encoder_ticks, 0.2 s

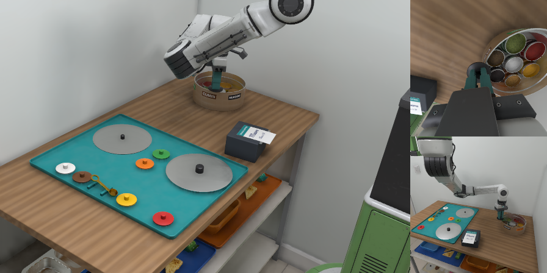R joints -22 50 87 96 -50 -97 -110, 680 -252 116, 0 0 -100, 63 -78 0, 12. Torso joints 563. Base. Camera -203 1237 893, 45 -74 -50, -82 -56 10
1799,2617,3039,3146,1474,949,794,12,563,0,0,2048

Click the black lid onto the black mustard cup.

1907,2615,2996,3092,1482,955,757,7,564,0,0,2048
